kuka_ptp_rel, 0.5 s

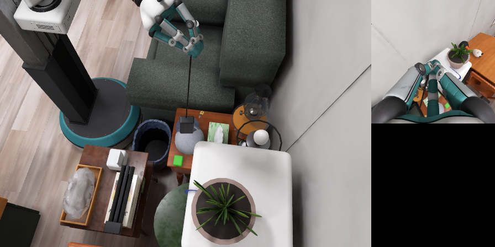R joints 34 26 63 1 24 154, 749 -456 1581, 77 -50 -40, -53 -15 -83, 0, tips 0 -7 148, 8 -4 151, 6 6 151, -3 4 150, -9 -5 147. Torso joints 872. Camera 791 -878 2089, -6 41 -91, 99 14 0

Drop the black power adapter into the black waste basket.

PTP_REL {A1 -0.98, A2 -11.80, A3 12.64, A4 -0.20, A5 11.36, A6 0.39}
GRIP(50.1)
